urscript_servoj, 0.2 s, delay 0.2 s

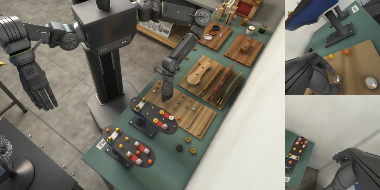R joints 6 122 24 100 -64 75 -158, 434 -368 476, 0 0 -100, 100 0 0, 81, tips 13 -10 103, 18 89 104, 3 90 105, -11 90 102, -24 88 86. L joints 82 58 -115 127 32 -42 57, 416 137 25, 0 0 -100, -79 61 0, 17, tips 12 -19 104, 13 -60 105, 6 -37 62, -8 -34 55, -18 -33 50. Torso joints 663. Base. Camera 891 -315 1015, -47 30 -83, 52 85 2
servoj([0.1017, 2.1320, 0.4236, 1.7512, -1.1248, 1.3148, -2.7520]) # right
rq_move(0) # right
set_thumb([0.013, -0.010, 0.103]) # right
set_index([0.018, 0.089, 0.104]) # right
set_middle([0.003, 0.090, 0.105]) # right
set_ring([-0.011, 0.090, 0.102]) # right
set_little([-0.024, 0.088, 0.086]) # right
servoj([1.4236, 1.0100, -2.0101, 2.2195, 0.5618, -0.7296, 1.0017]) # left
rq_move(201) # left
set_thumb([0.012, -0.019, 0.104]) # left
set_index([0.013, -0.060, 0.105]) # left
set_middle([0.006, -0.037, 0.062]) # left
set_ring([-0.008, -0.034, 0.055]) # left
set_little([-0.018, -0.033, 0.050]) # left
set_torso([0.663])
set_base([0.000, 0.000, 0.0000])

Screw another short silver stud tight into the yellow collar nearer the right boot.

servoj([1.4099, 1.0067, -2.0096, 2.2085, 0.5480, -0.7224, 1.0057]) # left
rq_move(216) # left
set_thumb([0.012, -0.023, 0.104]) # left
set_index([0.013, -0.056, 0.105]) # left
set_middle([0.005, -0.036, 0.062]) # left
set_little([-0.018, -0.033, 0.049]) # left
